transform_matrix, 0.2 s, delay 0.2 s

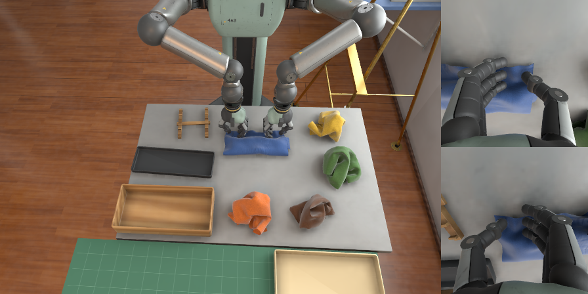R 500 -37 799, 0 3 -100, 2 100 3, 24, tips 0 -21 145, 23 20 146, 0 20 146, -23 20 146. L 502 131 798, 1 -3 -100, 1 100 -3, 24, tips 0 21 145, 23 -20 147, 0 -21 146, -23 -20 146. Base. Camera 1269 -16 1870, -54 -6 -84, -5 100 -4
right matrix: -1.000 0.022 -0.002 0.500 0.022 0.999 0.030 -0.037 0.003 0.030 -1.000 0.799; gripper: 0.024; thumb: 0.000 -0.021 0.145; index: 0.023 0.020 0.146; middle: 0.000 0.020 0.146; ring: -0.023 0.020 0.146
left matrix: -1.000 0.014 0.011 0.502 0.014 1.000 -0.027 0.131 -0.011 -0.027 -1.000 0.798; gripper: 0.024; thumb: 0.000 0.021 0.145; index: 0.023 -0.020 0.147; middle: 0.000 -0.021 0.146; ring: -0.023 -0.020 0.146
base: 0.000 0.000 0.000

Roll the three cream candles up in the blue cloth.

right matrix: -1.000 0.022 -0.005 0.500 0.022 0.999 0.035 -0.037 0.006 0.035 -0.999 0.796; gripper: 0.016; thumb: 0.000 -0.017 0.145; index: 0.023 0.016 0.146; middle: 0.000 0.016 0.146; ring: -0.023 0.016 0.146
left matrix: -1.000 0.014 0.009 0.502 0.014 0.999 -0.033 0.131 -0.009 -0.033 -0.999 0.795; gripper: 0.014; thumb: 0.000 0.017 0.146; index: 0.023 -0.015 0.147; middle: 0.000 -0.014 0.147; ring: -0.023 -0.015 0.147
